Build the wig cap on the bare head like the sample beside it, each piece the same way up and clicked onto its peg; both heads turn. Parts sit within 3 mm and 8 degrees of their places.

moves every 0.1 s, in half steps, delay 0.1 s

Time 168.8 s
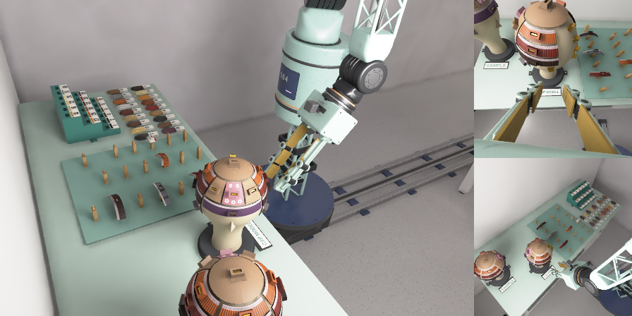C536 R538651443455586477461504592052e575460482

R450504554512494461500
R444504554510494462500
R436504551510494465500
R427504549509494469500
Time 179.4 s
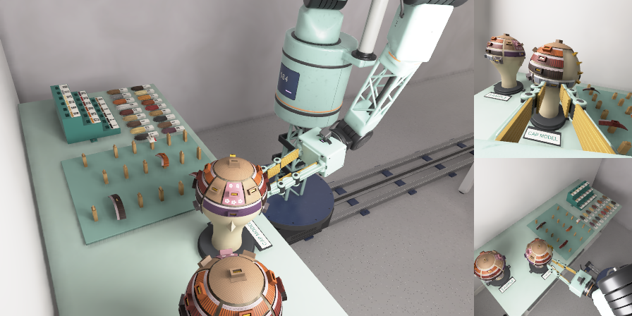C536 R532654435420519443441500581038e603524452

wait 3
R500498500
hold
R500498500
hold
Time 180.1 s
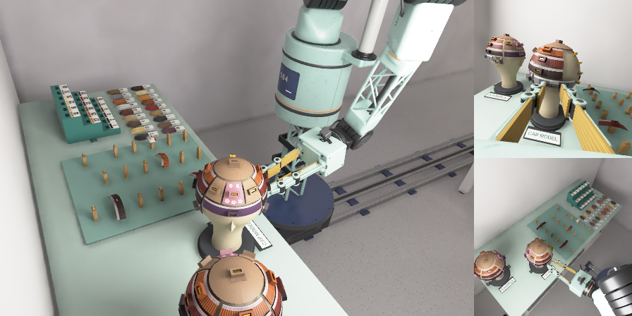C536 R532653435421520443441500581038e603523452

hold
R513502510500500497500
R521502522503500494500
R514500531510502485500
R495500538517502475514
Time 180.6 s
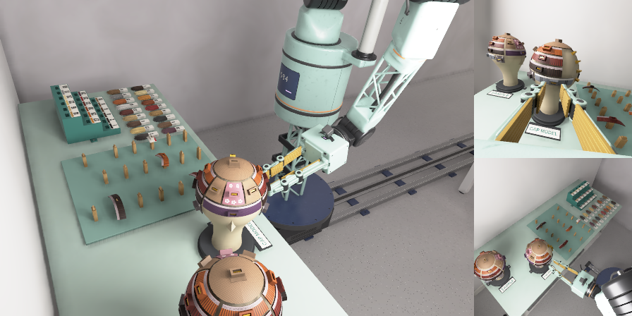C536 R535654439422525443441500581038e605519453

R484498546522502471500
R478496552523504466500
R471496556523506466500
R460494559523506466500
